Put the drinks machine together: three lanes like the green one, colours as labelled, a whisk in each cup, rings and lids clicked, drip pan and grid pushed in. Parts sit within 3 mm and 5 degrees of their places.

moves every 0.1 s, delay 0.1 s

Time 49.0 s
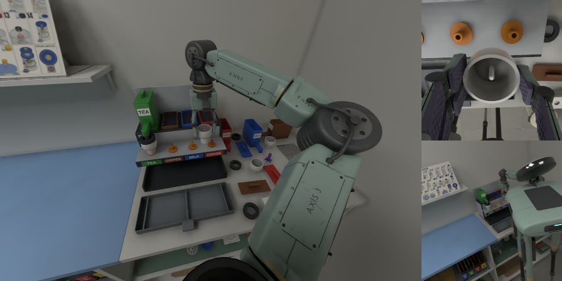C538 R490573360501600499599500517056e556538301 E513538

R471507509501498501500e481500514
R487513505e493502506
R497510502
hold
hold
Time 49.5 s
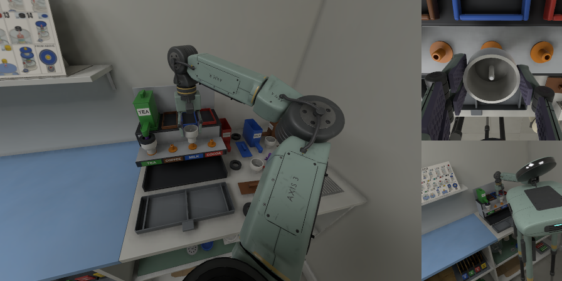C538 R479577364500600500598500520056e547538308 E513538

hold
R500505500
R500509500
R500512500
R500512500
R500513500
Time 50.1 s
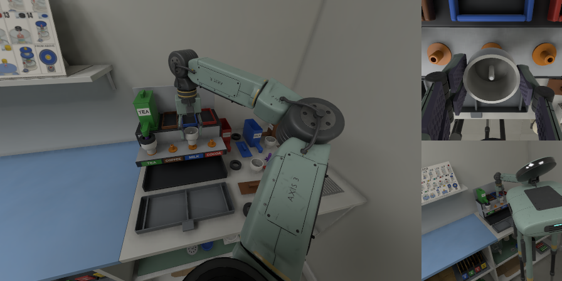C538 R479581364500600500598500520056e548540309 E513538

R500512500
R500508500
hold
hold
R500501500500500500514
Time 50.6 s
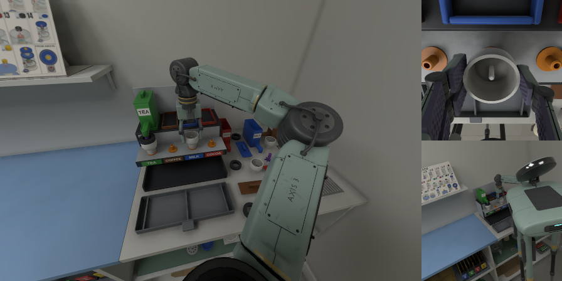C538 R479585364500600501598500520056e549542309 E513538

hold
hold
hold
hold
hold
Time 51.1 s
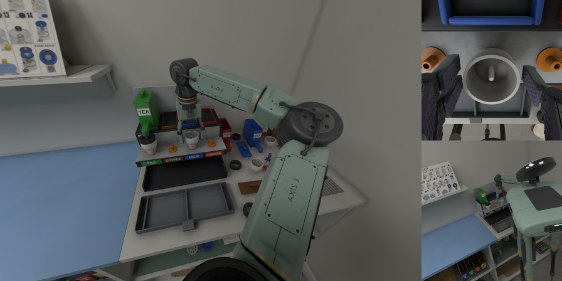C538 R479585364500600501598500520070e549542309 E513538

R500492500
R500479500
R505472499
R514473499
R529481498500501500508
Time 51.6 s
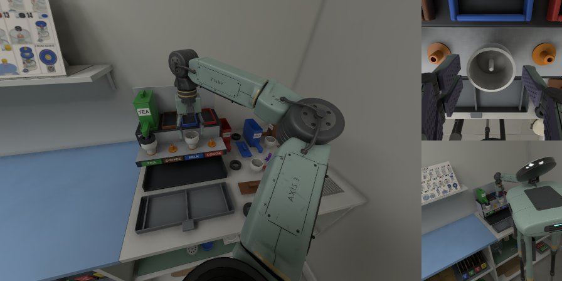C538 R479578364500600501598500520070e548539308 E513538

R546489497500502500500
R557500496499504500500e533503474
R560511496499505500500
R558520497500506500500
R556524497500506499500
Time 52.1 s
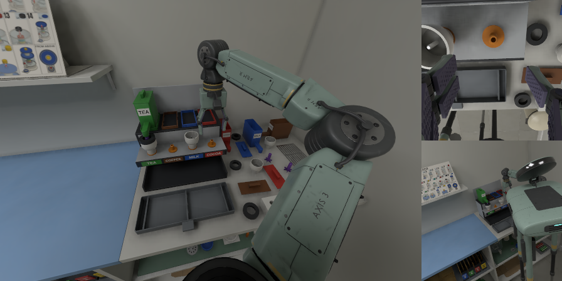C538 R506576362499600500599501514078e565541295 E513538

R557527498499507499500
R554529498499507500500
R553532498500507500500
R551534498500507499500
R549537498500507499500e518518478
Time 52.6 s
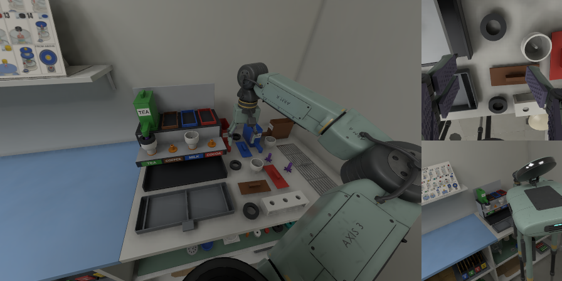C538 R535591360499600500600501501078e578552282 E513538

R544540498500505500500e515518481
R534538498500504500500
R520532499
R507521500
R501510500500500499500
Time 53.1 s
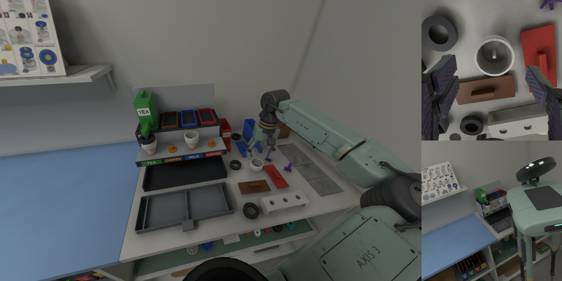C538 R552608360499600500600501494078e583559276 E513538

R500502500
hold
hold
R500511501
R500522501
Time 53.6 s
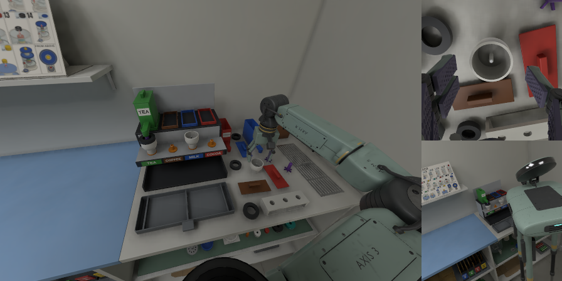C538 R553611360500600500600500494078e584561276 E513538

R500527500
R500524500
R500514500
hold
hold
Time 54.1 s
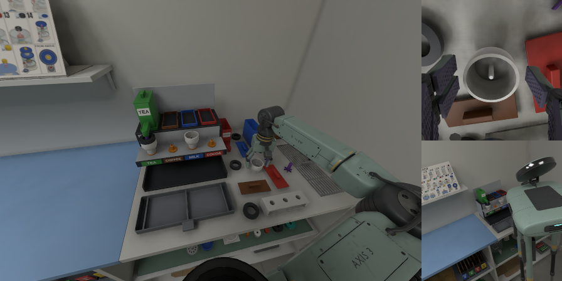C538 R553622360500600500600500494078e585566276 E513538

R500499500500500500473
hold
hold
hold
hold
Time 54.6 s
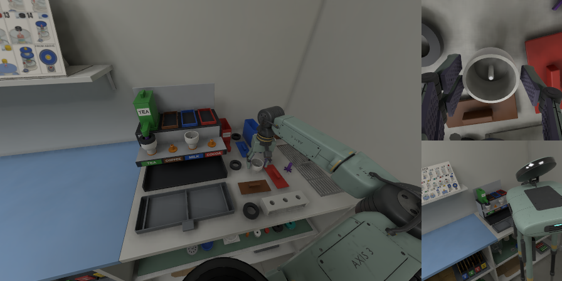C538 R553622360500600500600500494063e585566276 E513538

hold
hold
hold
R500500500500500500492
hold
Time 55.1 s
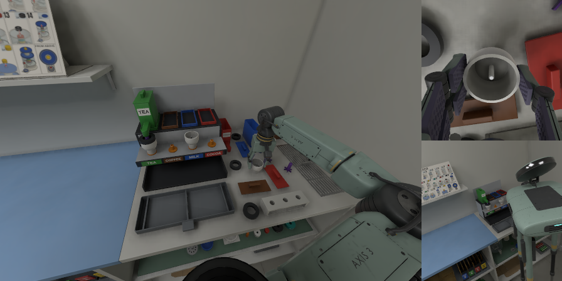C538 R553622360500600500600500494056e585566276 E513538

hold
hold
hold
R500500500500500500504
hold
hold
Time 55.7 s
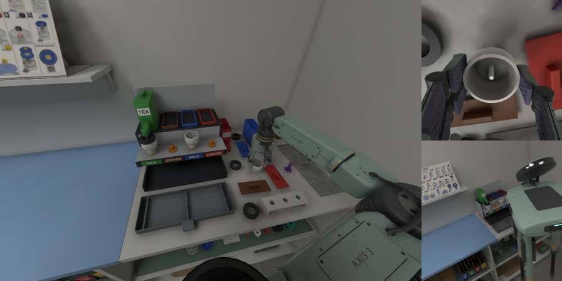C538 R553622360500600500600500494056e585566276 E513538

R497484500
R492467501
R479454503500498500500
R467450505500496500500
R461449506500493500500
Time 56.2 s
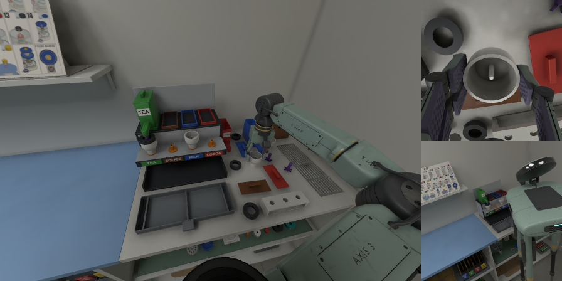C538 R545605361500600500600500496056e581557279 E513538

R457449507500491500500
R455452507500490500500
R451455508500490500500
R448463508500491500500
R443469508500491500500
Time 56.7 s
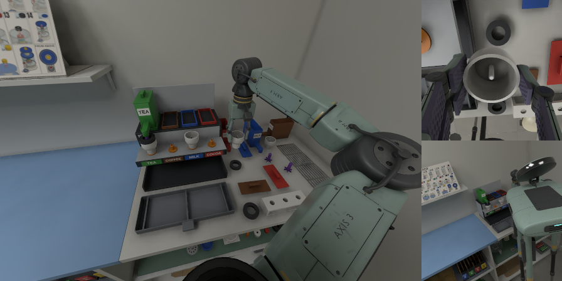C538 R520580365500600500599500514056e568545293 E513538

R447480507500494500500
R453488507500496501500
R470500505
R484508503
R495509501
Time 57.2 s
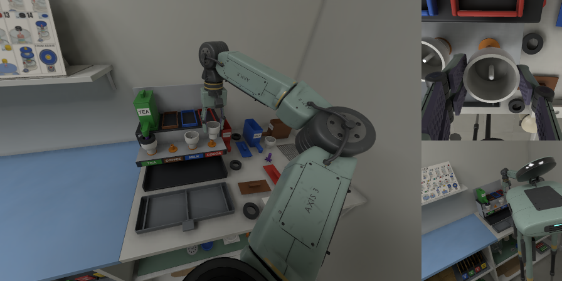C538 R500576368500600500598500520056e557542303 E513538

hold
hold
hold
R501504500
R501509500
R501512500e503502498
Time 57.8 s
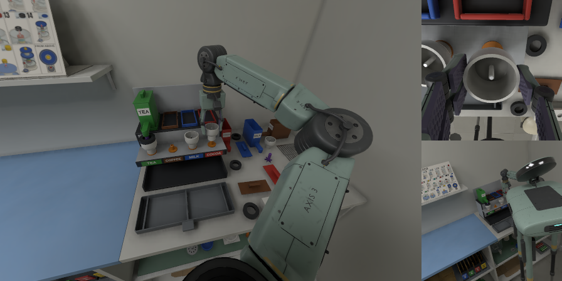C538 R500578368500600500598500520056e557543303 E513538

R500512500
R500512499
R500512499
R500508500
hold
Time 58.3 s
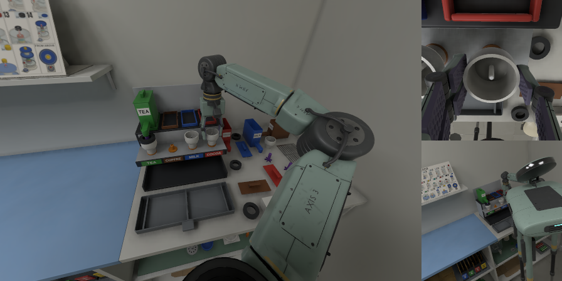C538 R500584368500600500598500520056e559544303 E513538

hold
R500501500500500500514
hold
hold
hold
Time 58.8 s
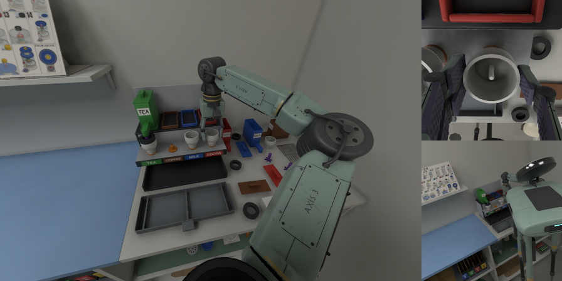C538 R500585368500600500598500520062e559544303 E513538

hold
hold
R500492500
R500478500
R506470501
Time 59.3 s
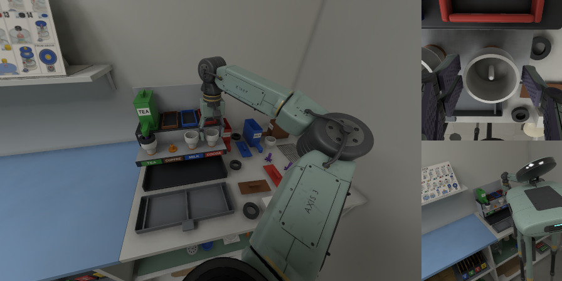C538 R500582368500600500598500520070e558543303 E513538

R516474502
R532481505500503500464
R548490507500508500500
R559502508500514500500
R560514508500520500500
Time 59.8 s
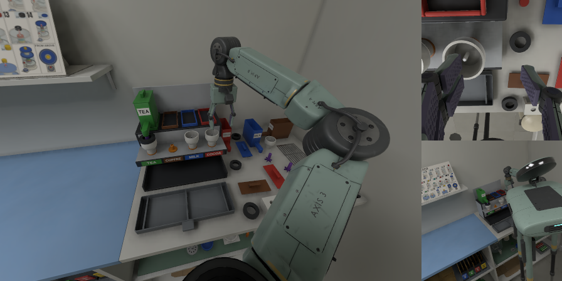C538 R515572370500600500599500512061e563541297 E513538

R558523508500525499500
R557529509500528499500
R555531509500529500500e516511486
R555532509500530500500
R554533508500530499500
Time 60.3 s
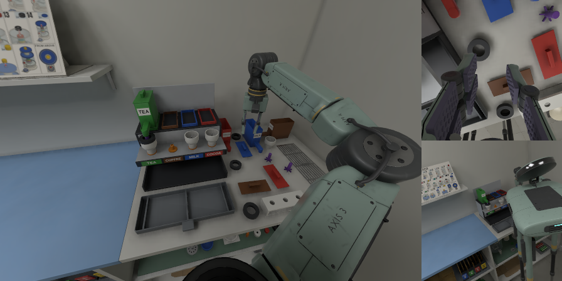C538 R546585374499600500594501465034e571547290 E513538

R552536507500528499500
R549538507501526500500
R546540507501524500500
R535538505500518499500
R520534503500511499500
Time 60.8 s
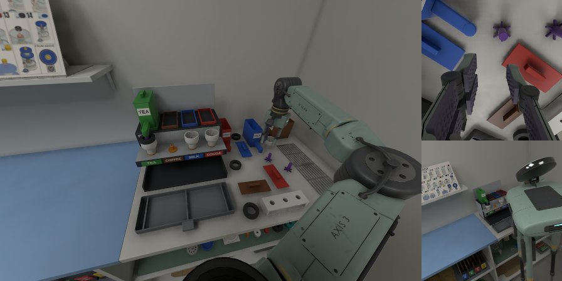C538 R572605378499600500566500425034e576557289 E513538

R507522502501505499500
R502509500
hold
R499500500
hold
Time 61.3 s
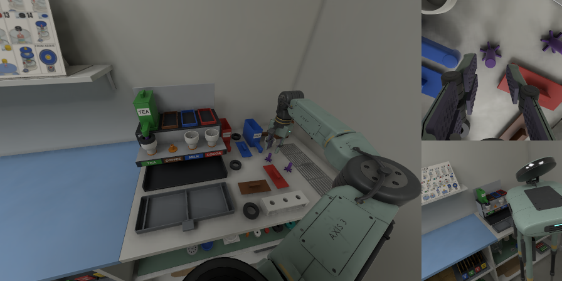C538 R576613378500600500561500421034e577560288 E513538

hold
R499510500
R498520500
R499524500
R500520500
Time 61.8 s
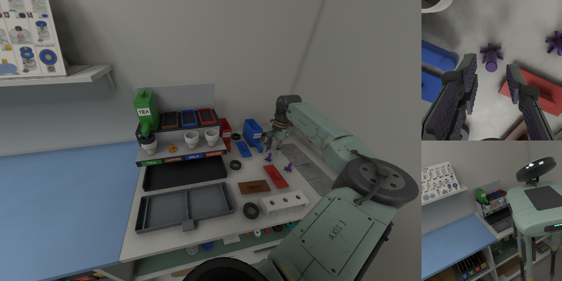C538 R575620378500600500561500421034e578563288 E513538

R500511500
hold
hold
R500500500500500500475
hold
hold
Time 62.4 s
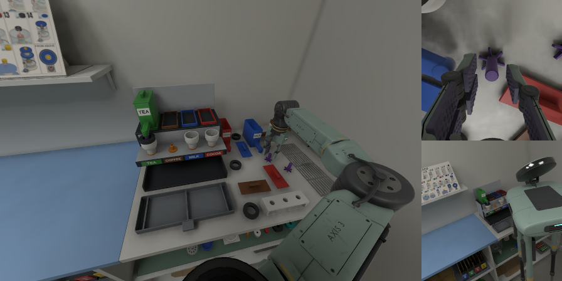C538 R575623378500600500561500421034e578565288 E513538

hold
hold
hold
hold
R500500500500500500494
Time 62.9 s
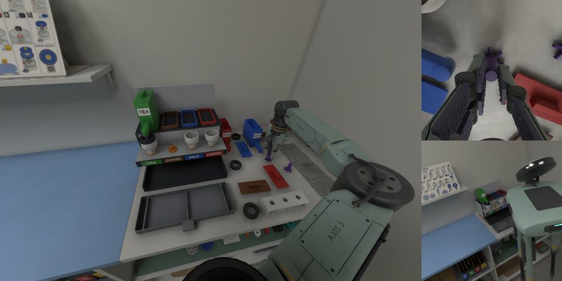C538 R575623378500600500561500421013e578565288 E513538

hold
hold
hold
R500500500500500500504
hold
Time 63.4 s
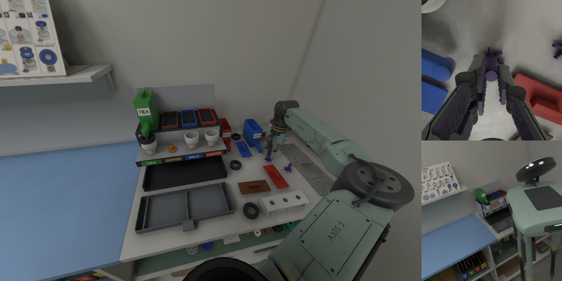C538 R575623378500600500561500421013e578565288 E513538

hold
hold
hold
R498486499
R494470498
R482457496500499500500
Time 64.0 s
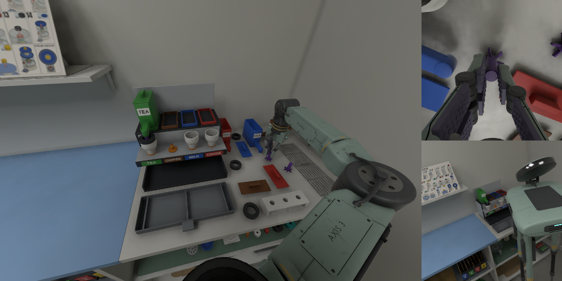C538 R574619378500600500561500421013e578564288 E513538

R470454493500496500500
R462453491499490500500
R460455490499485500500
R457457490499480501500
R455457490500477501500
